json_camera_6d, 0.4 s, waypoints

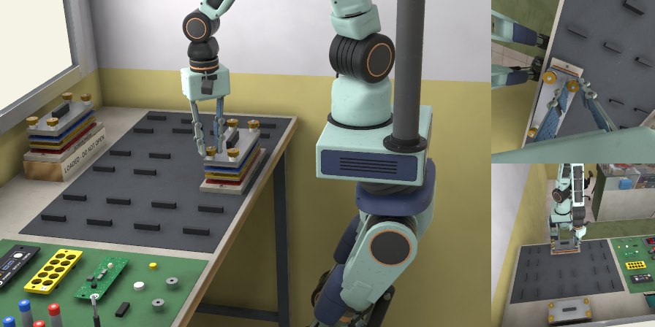R -81 -43 1727, 5 91 42, -93 19 -31, 25. Base. Camera 776, -5 -91 -41
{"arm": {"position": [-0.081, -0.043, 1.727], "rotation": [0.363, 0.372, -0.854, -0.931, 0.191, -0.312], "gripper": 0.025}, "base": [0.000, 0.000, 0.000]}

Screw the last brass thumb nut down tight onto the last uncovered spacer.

{"arm": {"position": [-0.081, -0.043, 1.727], "rotation": [-0.511, 0.378, -0.772, -0.858, -0.173, 0.484], "gripper": 0.017}, "base": [0.000, 0.000, 0.000]}
